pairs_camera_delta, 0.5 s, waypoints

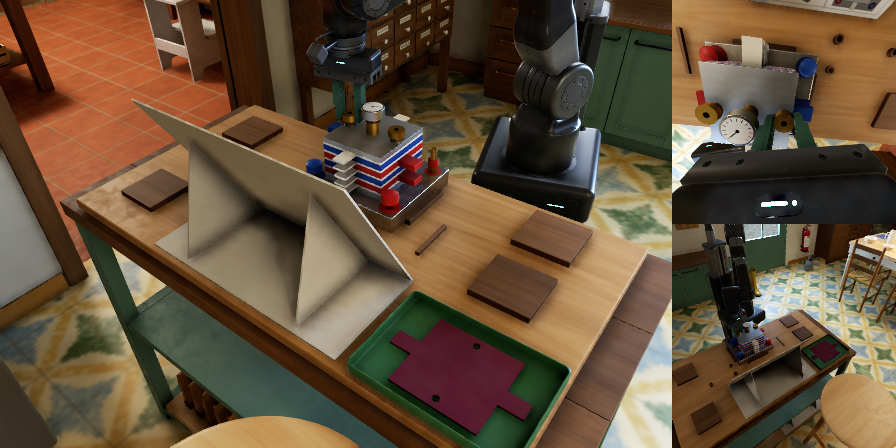R 26 -204 1019, 6 78 62, -88 -25 41, 27. Base. Camera 645, -6 -78 -62

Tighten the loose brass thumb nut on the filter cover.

position x=+0 y=-1 z=+0 rotation rx=+3.9 ry=+51.5 rz=+40.9 grip=-27 | base forward=+0 left=+0 turn_left=+0.0
